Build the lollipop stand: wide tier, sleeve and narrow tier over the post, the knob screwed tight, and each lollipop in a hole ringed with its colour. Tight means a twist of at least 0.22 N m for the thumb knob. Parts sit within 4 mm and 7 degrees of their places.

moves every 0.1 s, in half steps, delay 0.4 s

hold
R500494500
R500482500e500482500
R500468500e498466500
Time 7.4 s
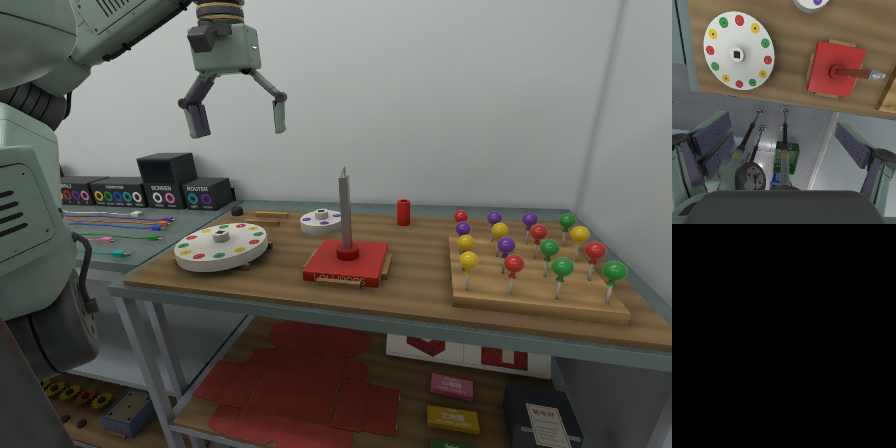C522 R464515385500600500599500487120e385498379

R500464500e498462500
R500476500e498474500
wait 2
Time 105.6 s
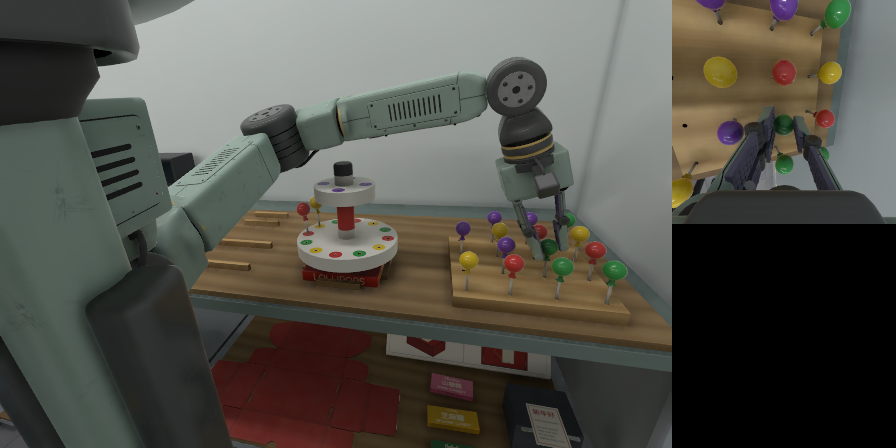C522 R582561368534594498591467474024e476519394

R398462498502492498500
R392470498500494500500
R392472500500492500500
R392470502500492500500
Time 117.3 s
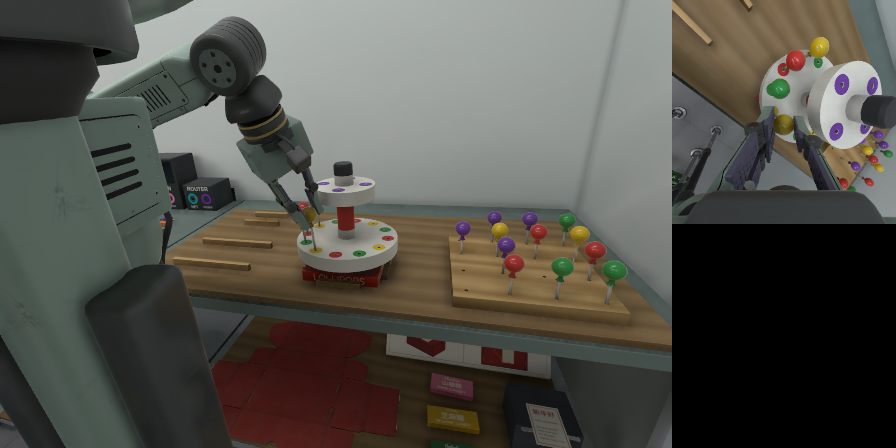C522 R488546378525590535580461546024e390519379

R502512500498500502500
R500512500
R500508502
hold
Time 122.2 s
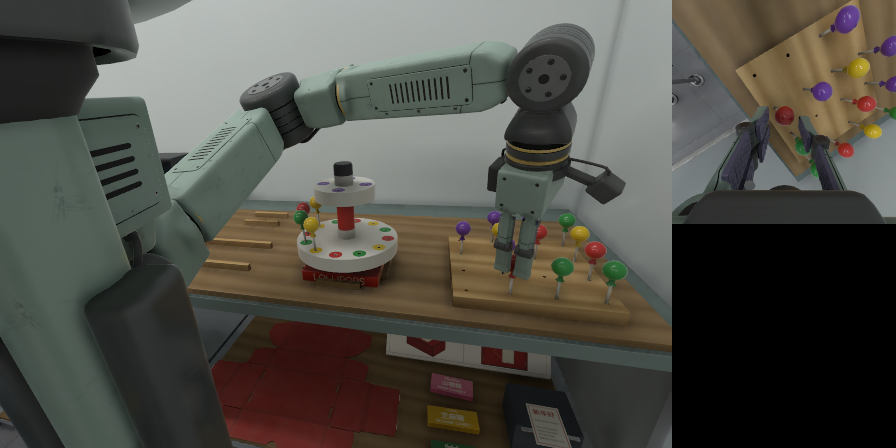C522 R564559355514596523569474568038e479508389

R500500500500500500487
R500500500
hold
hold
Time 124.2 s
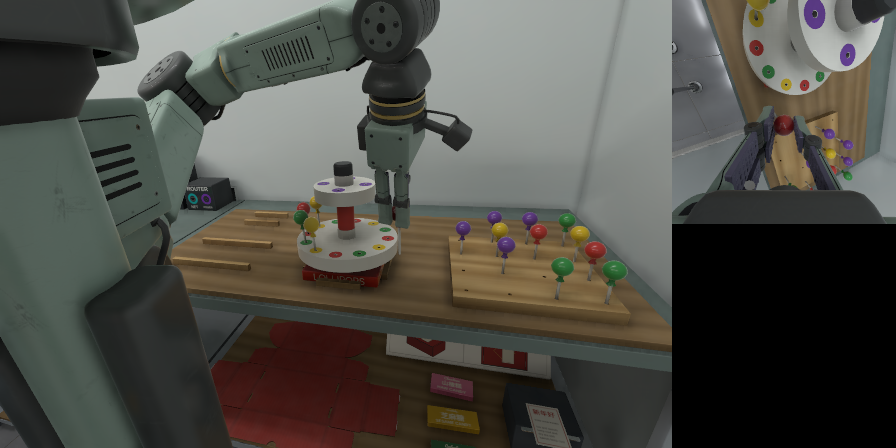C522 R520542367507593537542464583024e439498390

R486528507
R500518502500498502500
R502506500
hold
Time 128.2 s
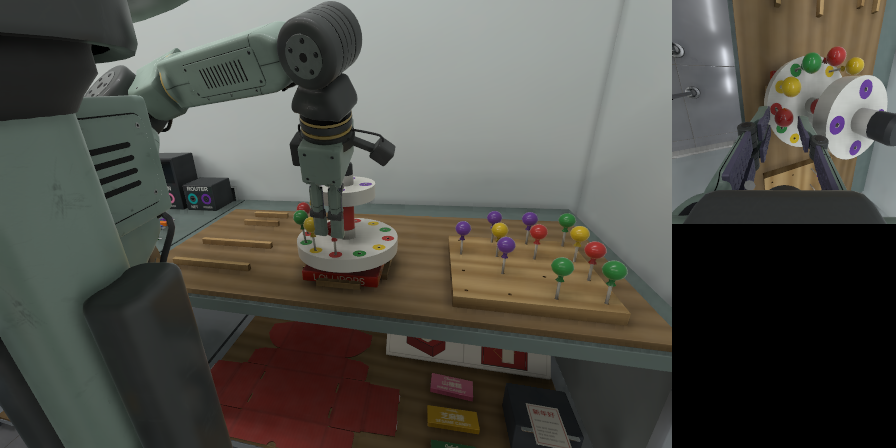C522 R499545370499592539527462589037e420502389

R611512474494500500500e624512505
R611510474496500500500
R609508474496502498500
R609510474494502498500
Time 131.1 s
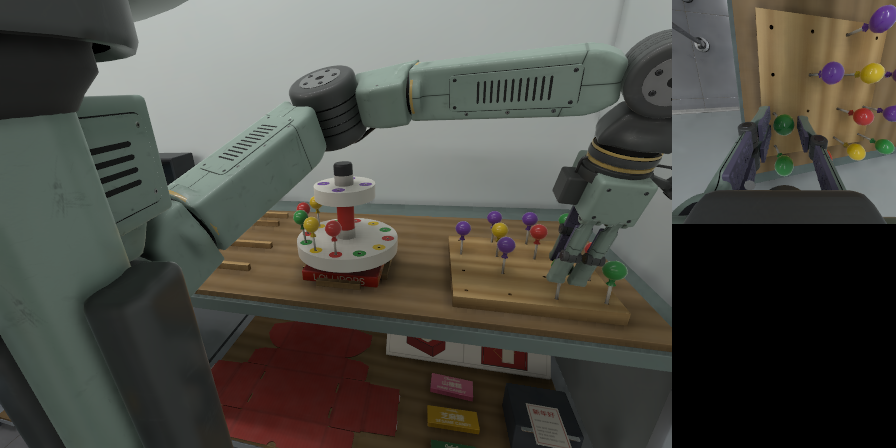C522 R579561352497596526527476593034e500507375

R500480502
R494460502500500500497
R472446509502500500500
R447446516504498500500e455472518
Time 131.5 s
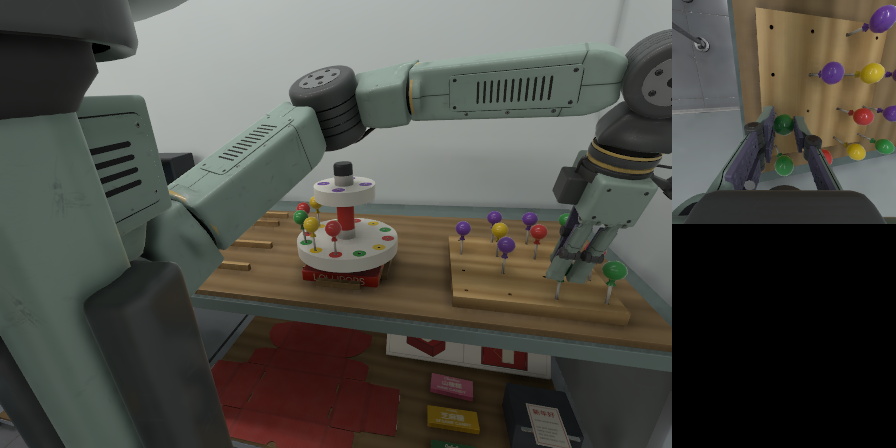C522 R579561352497596526527476593024e500507375

R417458521506496502500
R403472524506496502500
R395478526506496502500
R393478526506494502500
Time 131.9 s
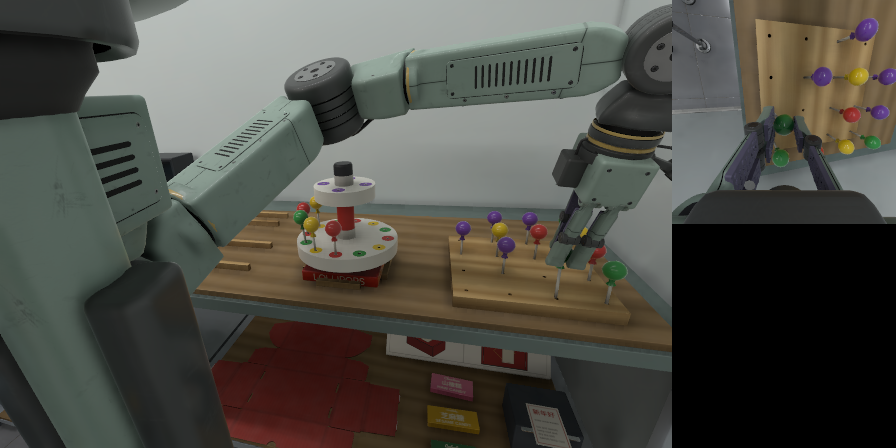C522 R577554353497596526527475593024e498504375

R395478526508494504500
R393478528508494504500
R395480528506496504500
R393480528506494504500e402496514
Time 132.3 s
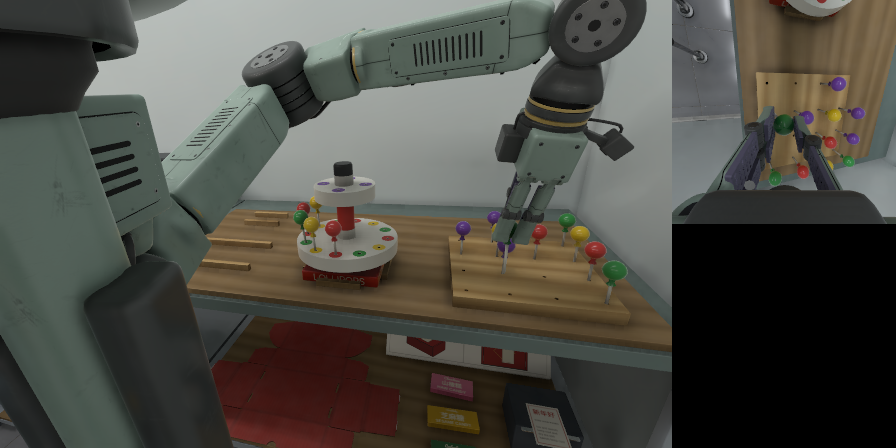C522 R558547358496595531525471592024e481498382

R393478526508494504500e404500510
R393480526508494504500
R405488526506496504500
R421502525504496504500
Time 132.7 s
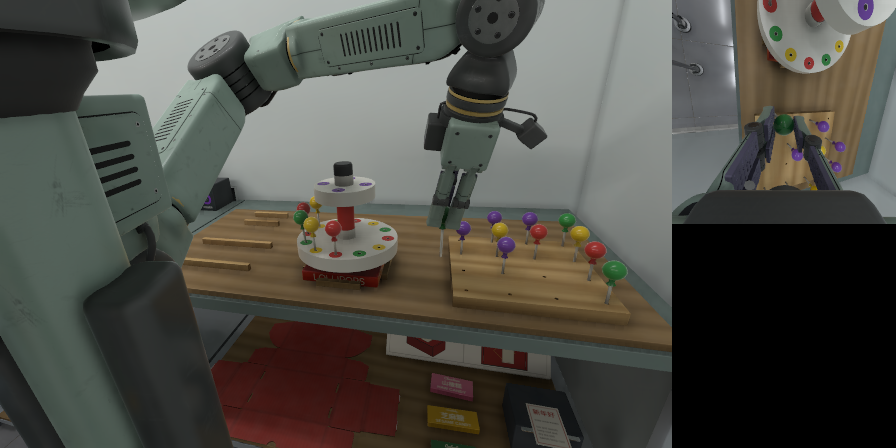C522 R537543364494593536522466592024e461493386

R451516518
R480526509
R498522502
hold
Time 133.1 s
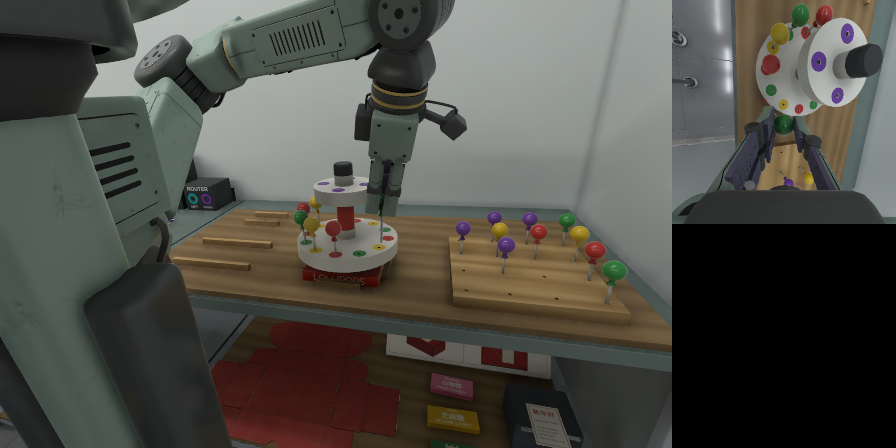C522 R515539370492591540519462590024e441494388

R500502500
hold
hold
hold
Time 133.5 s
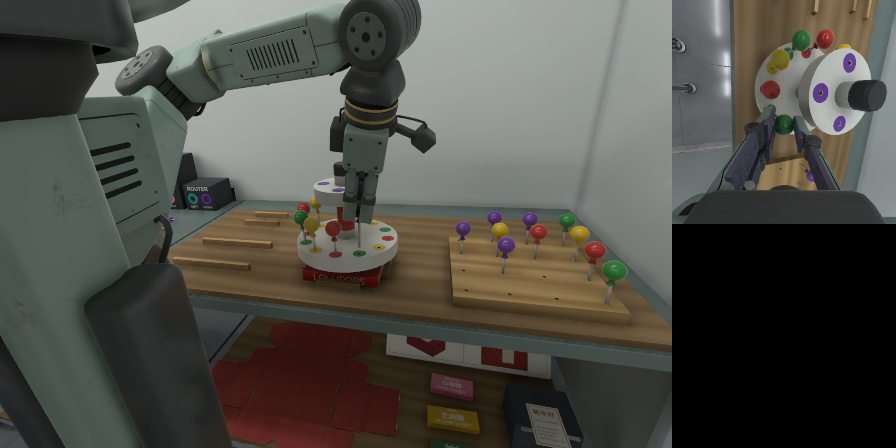C522 R509543372491591541519461590024e435496389

R500502500
R500504500
R500506500
R500508500
R500510500
R500510500
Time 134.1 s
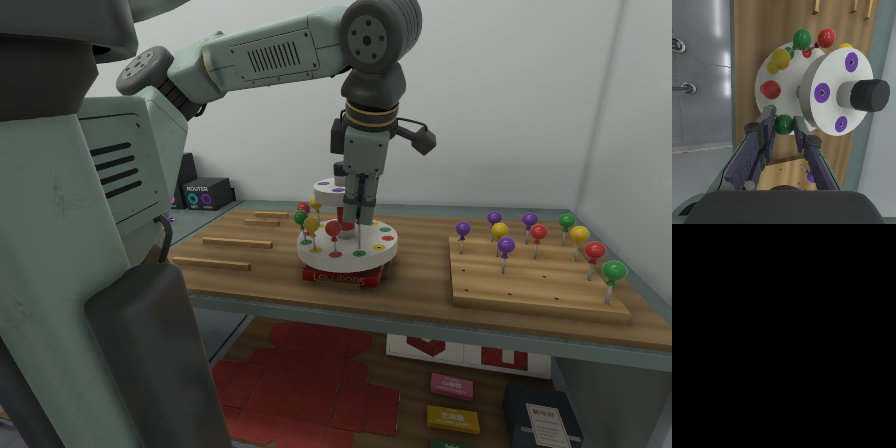C522 R509543372491591541519461590024e435497389

R500510500
R500512500
R500512500
R500510502498500500500
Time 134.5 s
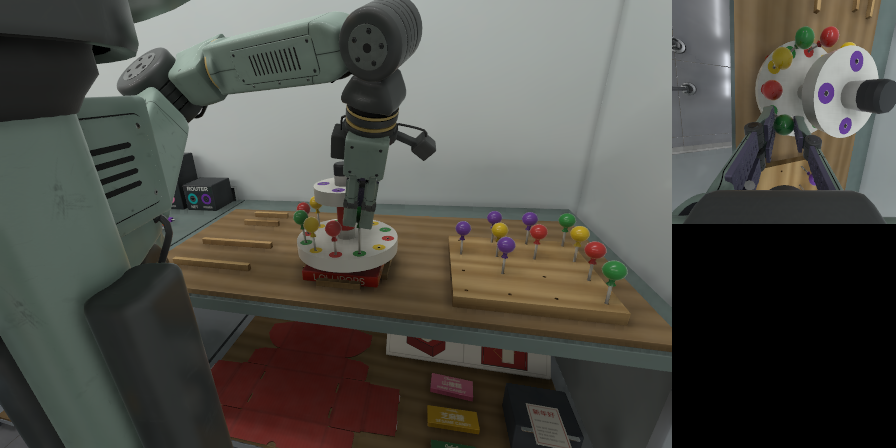C522 R509545372490591541519461590024e435497389

R500510502496500498500
R498510502
R498512502
R500512502498500500500
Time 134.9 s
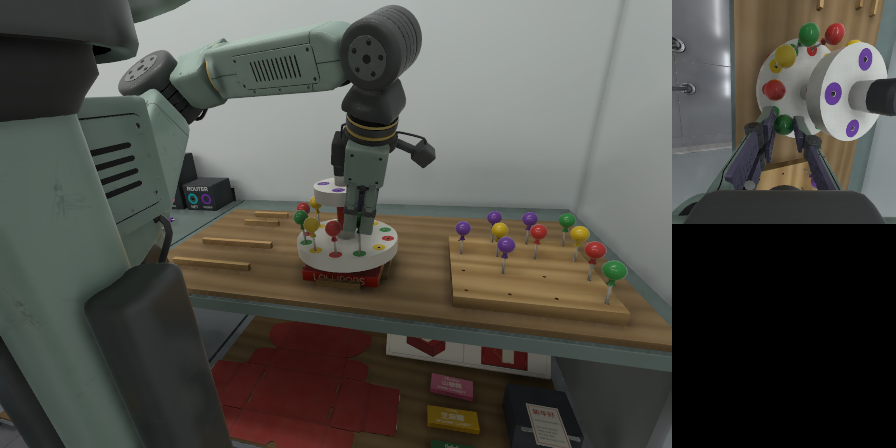C522 R509547372490591541519461590024e435498390

R500510500
R500504500
R500500500
hold
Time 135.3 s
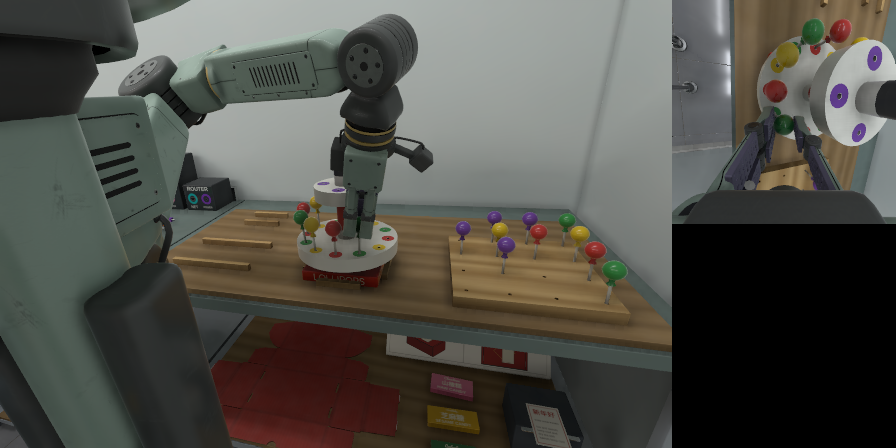C522 R509550373491591539519463591024e434499390

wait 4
R500500500500500500511
hold
hold
hold
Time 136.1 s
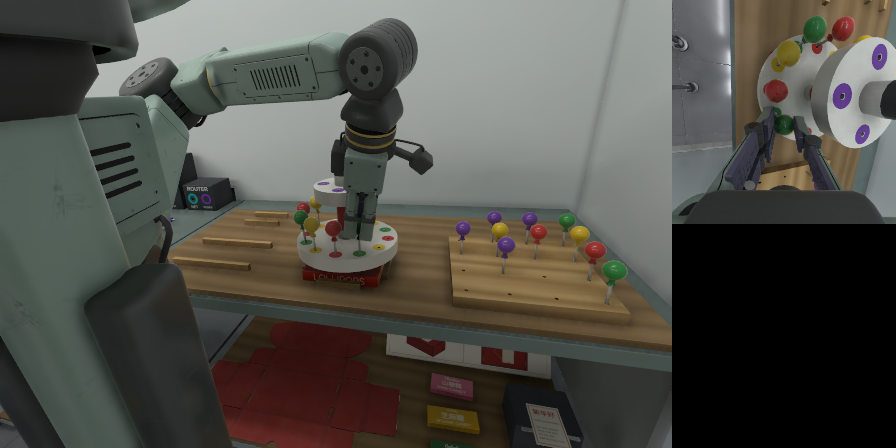C522 R509550373491592539519463591024e434500391

R500496498
R502478490
R513462485500500500503
R550466494496500500500
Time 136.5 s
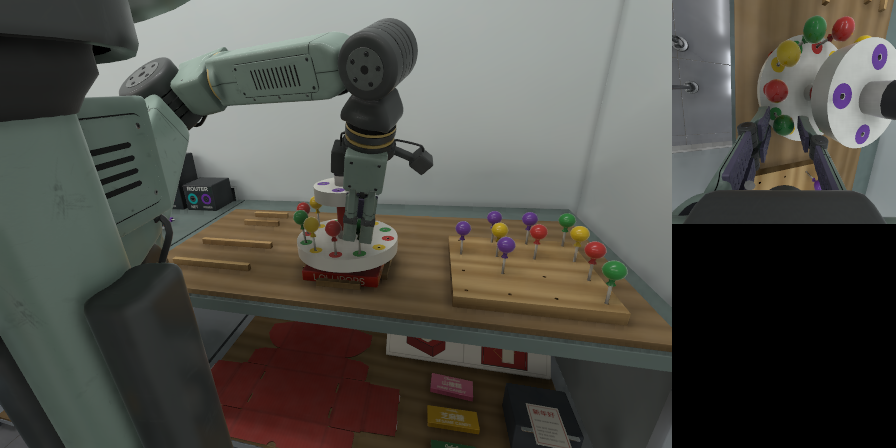C522 R509550373491592539519463591035e434500391

R586482507492500500500
R609500520490500498500
R615510524492502498500
R615512526492502496500e594520504
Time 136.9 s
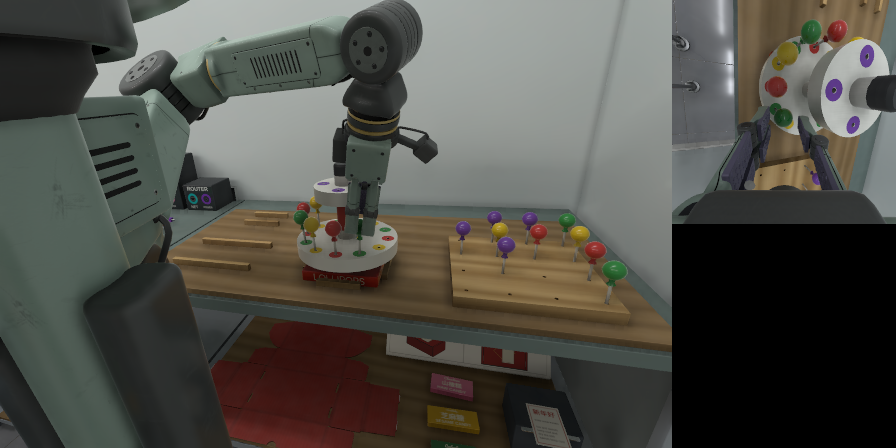C522 R511545371491592538519464591038e436498390

R615512526492502496500
R617514528490500496500
R615516528490502496500
R617516528490502496500
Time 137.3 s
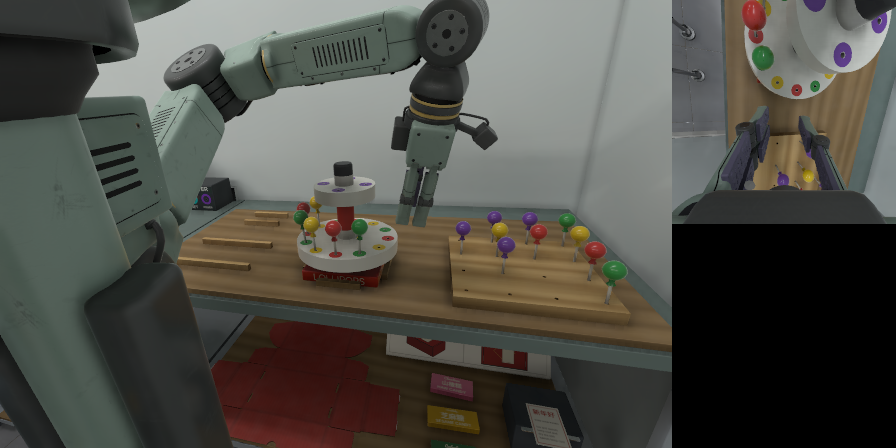C522 R533545374491594532519470593038e453497389

R615518528492502496500
R609520528492502496500
R589524525494502496500
R547532522
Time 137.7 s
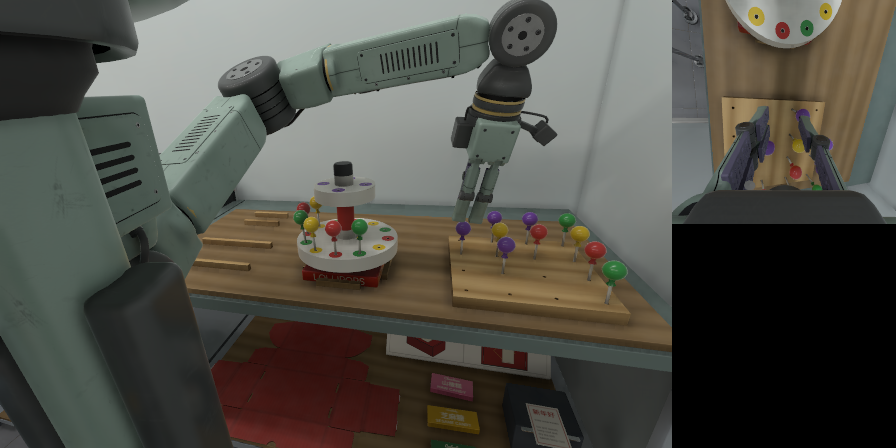C522 R556548379492597525519477596038e472502388

R505534516
R488522510
R494510502500500498500
hold
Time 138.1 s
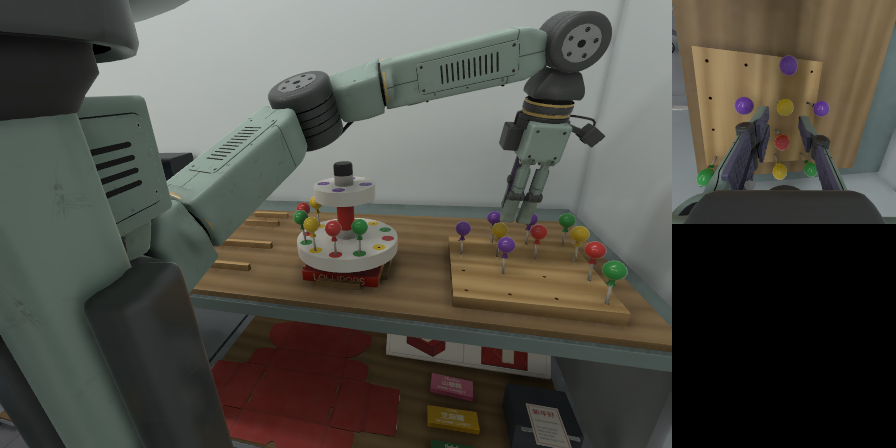C522 R577552384493598519519483597038e491508382

hold
R492514500
R484526501498500500496
R484528505
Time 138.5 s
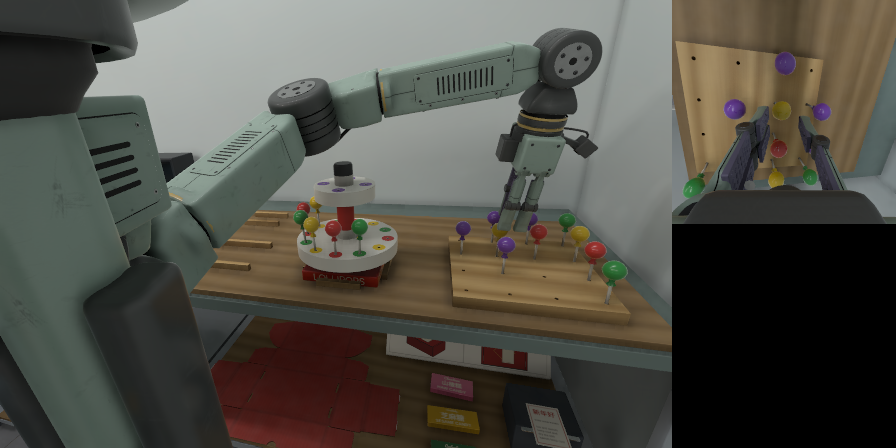C522 R576556386494598519519482597038e490510384

R490518504
R494510502
hold
hold
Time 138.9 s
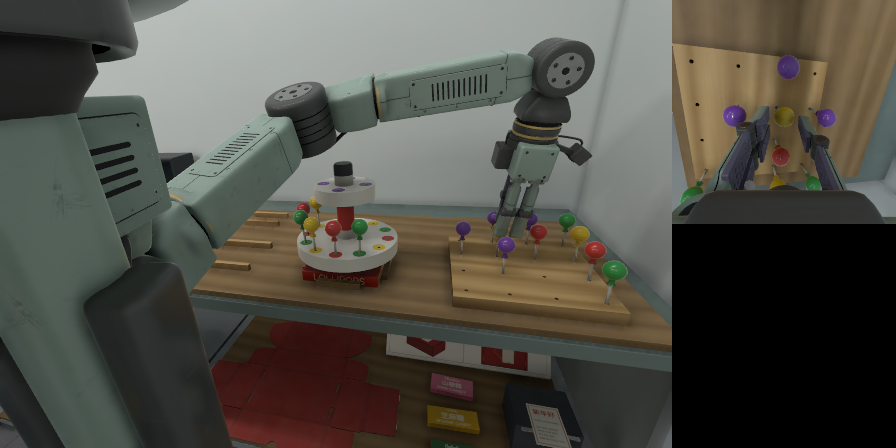C522 R574559386494598518519483597035e489511385

R500500500500500500487
hold
hold
hold
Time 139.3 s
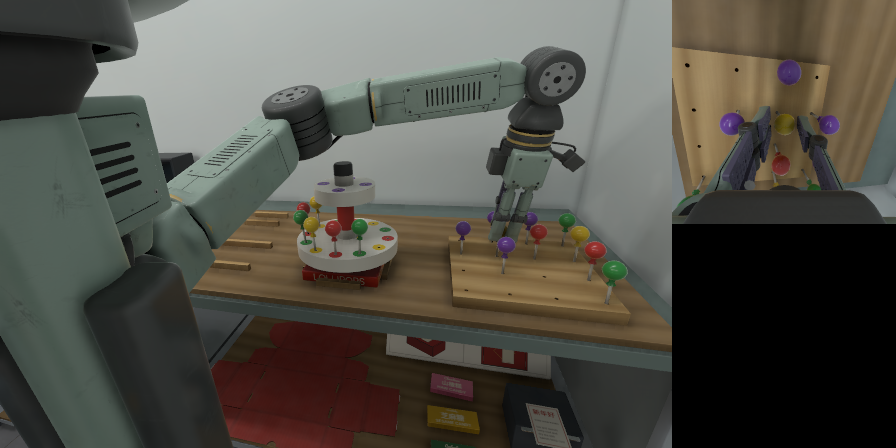C522 R573561386495598518519483597034e487512387

R500496500
R500478500
R496456500
R468444495504492500500
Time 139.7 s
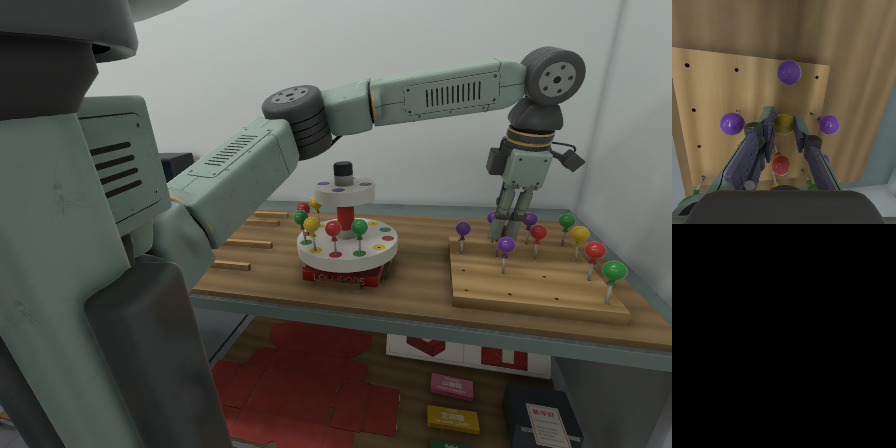C522 R573561386495598518519483597024e487512387

R436444490506482502500
R407454484508474504500
R395464480508470506500
R385472478510466506500
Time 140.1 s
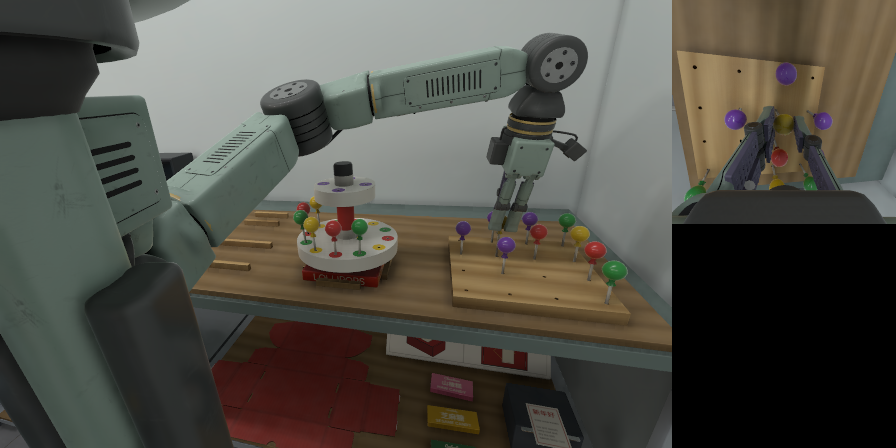C522 R572555386495598518519483597024e487510386

R383474478510466506500e420466503
R383474478508466508500
R387474478506468508500
R395476482506470508500
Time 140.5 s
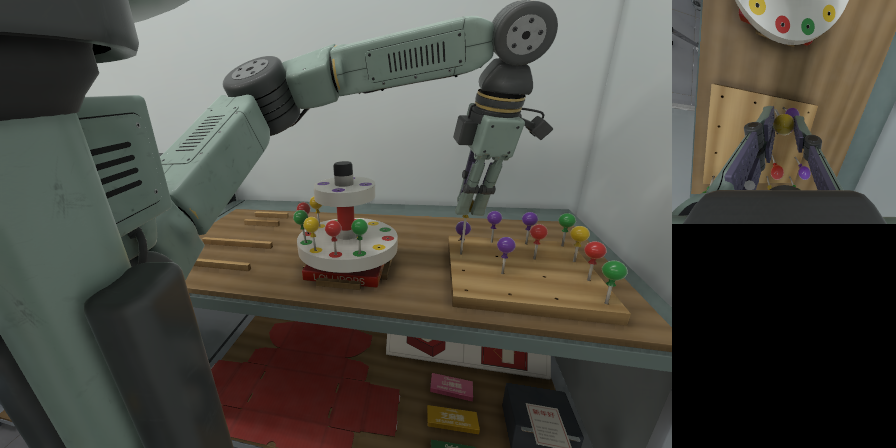C522 R553546383489597523501477597024e474502388

R407482486506476508500
R444502492502486506500
R474520499
R494522502
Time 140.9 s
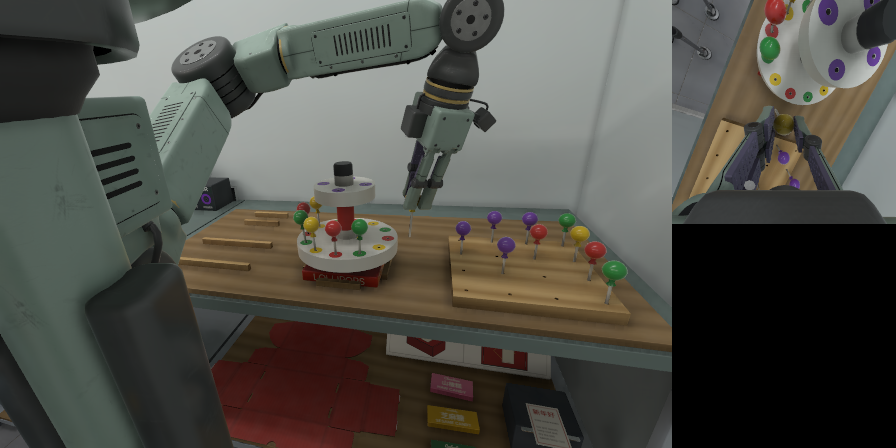C522 R529541379481594526480470593024e457495388

R500512502500498500500
R500502500
hold
hold
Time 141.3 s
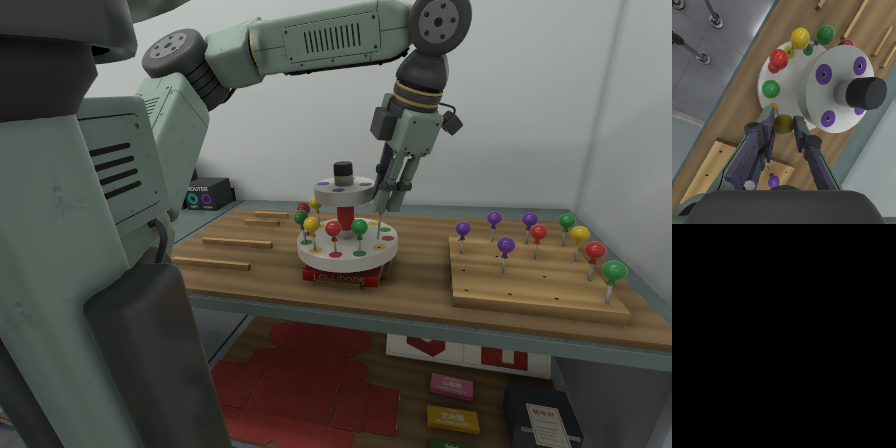C522 R519542378475593526473467591024e448492387

R500502500500500498500
R500506500498500496500
R500508500498500496500
R500510500
R500510498
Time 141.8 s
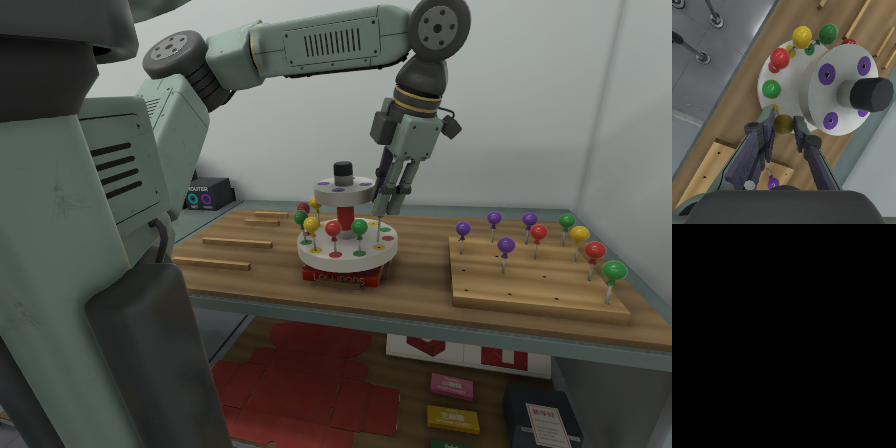C522 R519543378475593526473467590024e448492387

R500510498
R500512500
R500512500500500498500
R500512502
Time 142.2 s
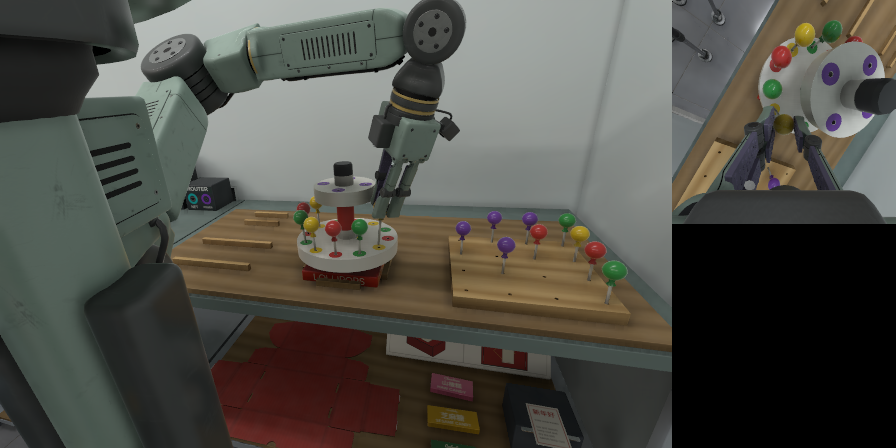C522 R519544378477594525472469591024e446493388

R498510502498502498500
R498510502
R498510502498500498500
R498512502
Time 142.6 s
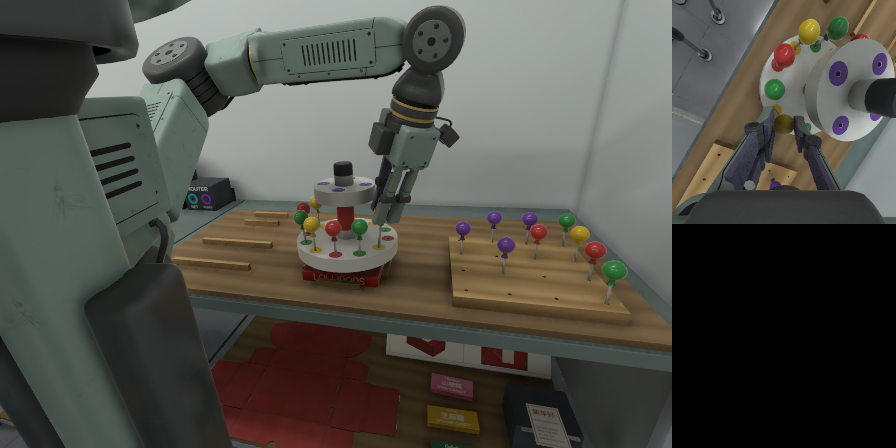C522 R519547378478594525472469591024e446494388

R500512500498500498500
R500508500
R500504500
R500500500
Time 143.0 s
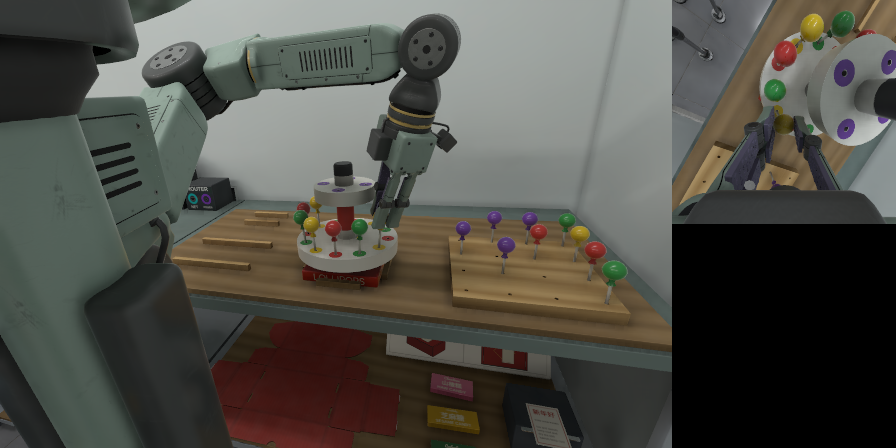C522 R519549378479595524472470591024e445496389

hold
hold
hold
hold
hold
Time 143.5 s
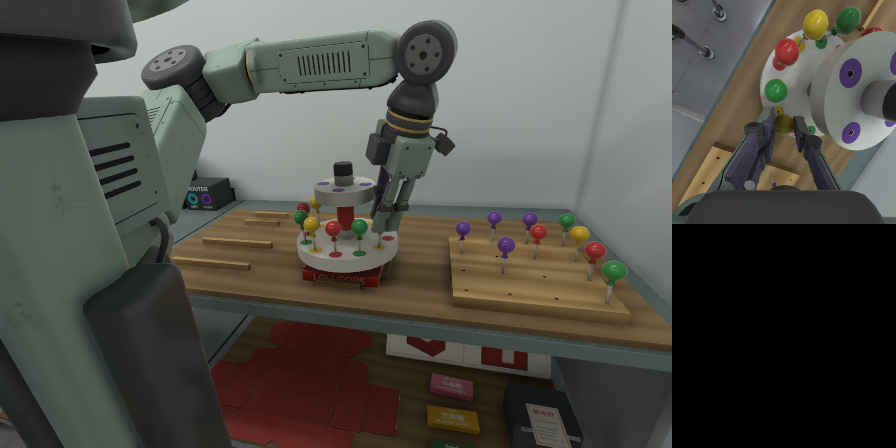C522 R519550378480595524472471591024e445496390

R500500500500500500511
hold
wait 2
R502492498
R506474494
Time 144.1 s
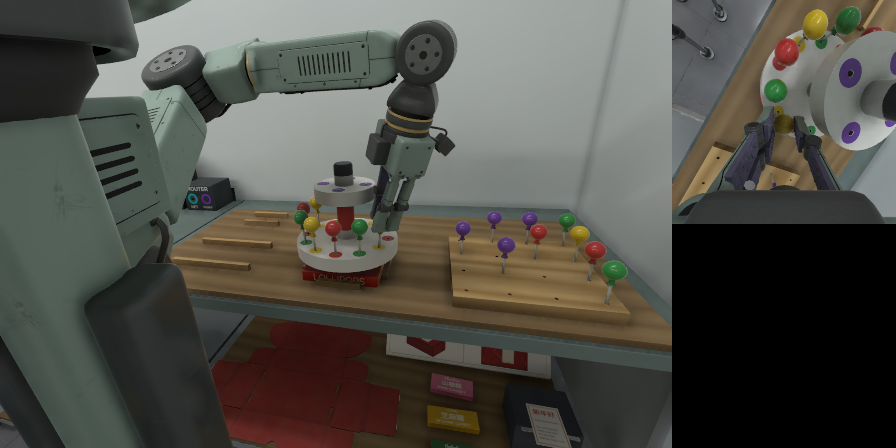C522 R519550379480595524472471591025e445496390

R524462491498502500503
R556466494496504500500
R584482501494508500500
R600502506492510498500
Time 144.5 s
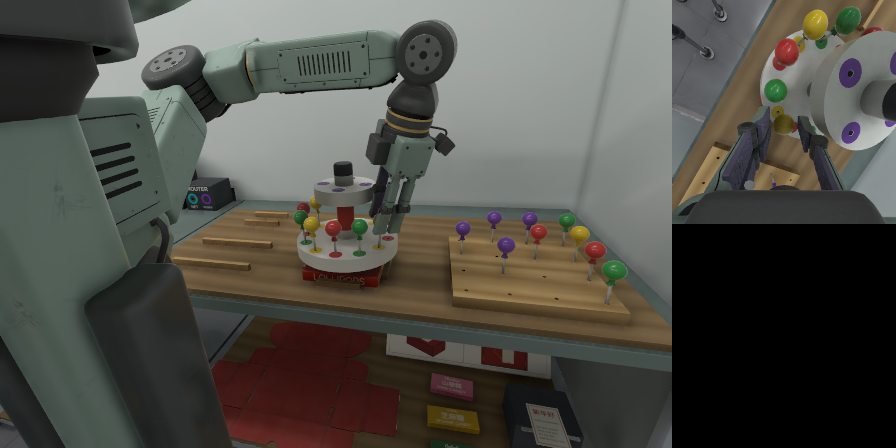C522 R519550378480595524472471591035e445496389

R606512508492510498500
R608512510492510498500
R610512510492512496500
R608514510494512496500
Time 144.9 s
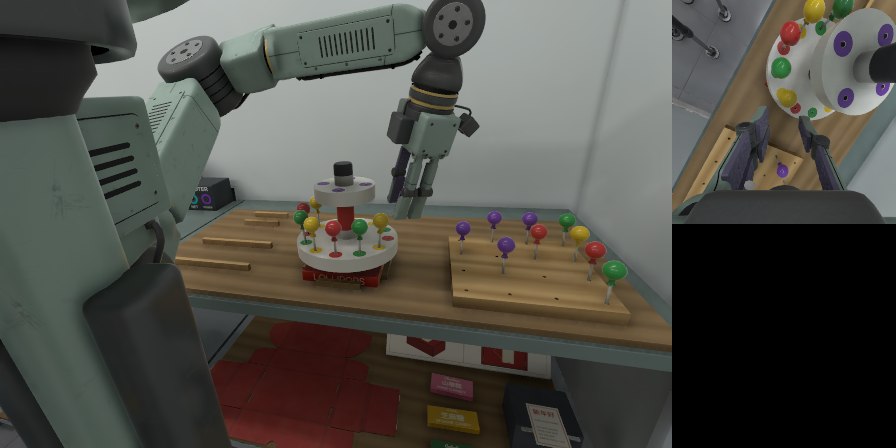C522 R529543377480596522475474593038e455494388

R610514510494512496500
R612516510492512496500
R610516510492512496500
R611516512494512496500
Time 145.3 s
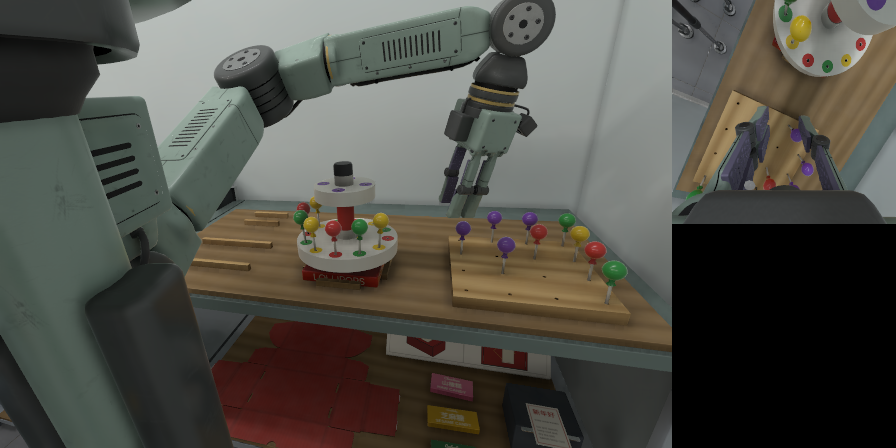C522 R551545379482597516481480596038e474499386

R604516510494512494500
R594522510494512494500
R564528510496508496500
R524534507
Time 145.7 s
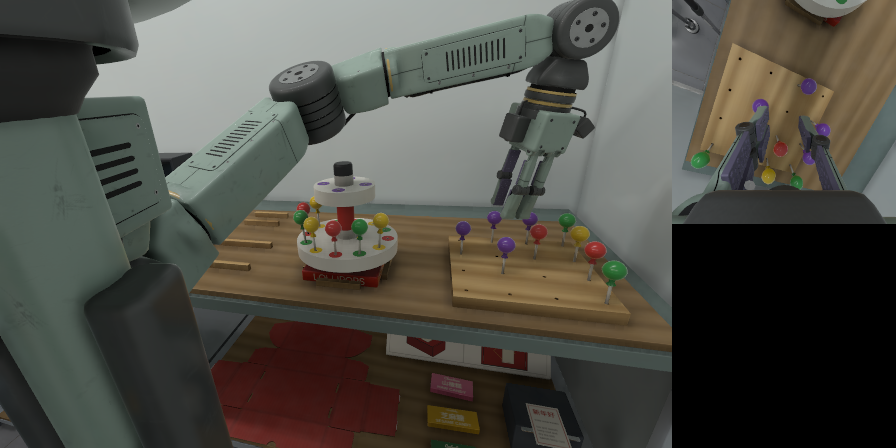C522 R574548380484598511489487598038e495506378

R494526504502502498500
R490514502
R498504500
hold
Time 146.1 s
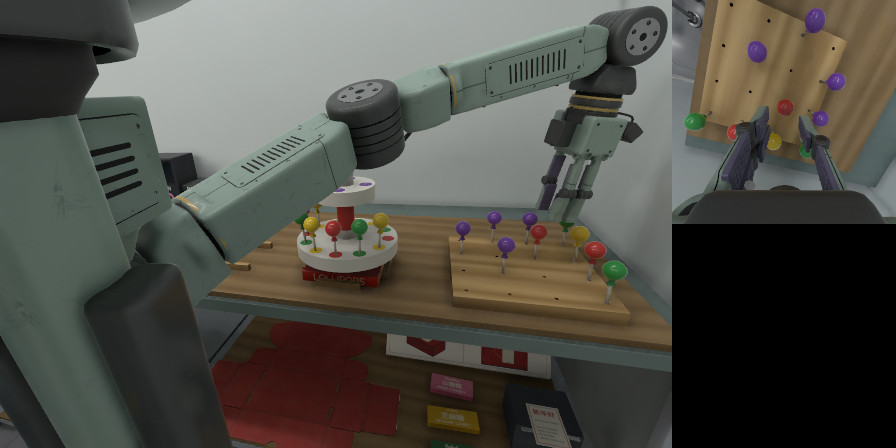C522 R592552382487599507496492600038e513513364

hold
hold
R490514502
R480526503500500500496
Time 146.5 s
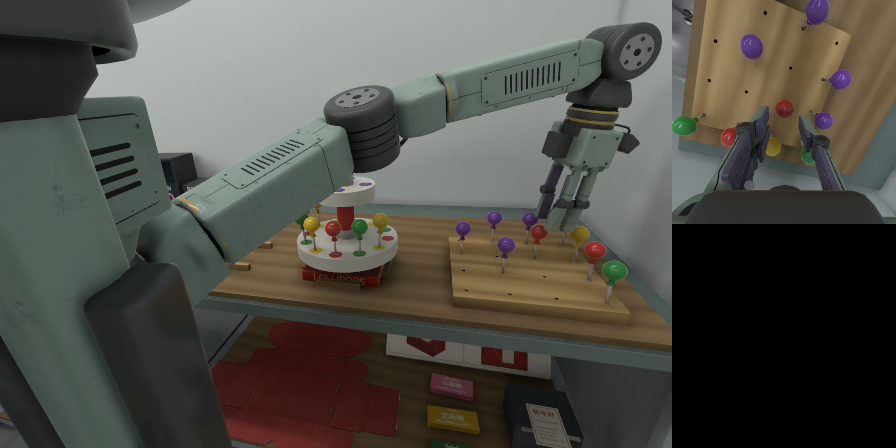C522 R591556382488599508497491600038e511514368

R478528505
R486520503498500500484
R494510500
hold
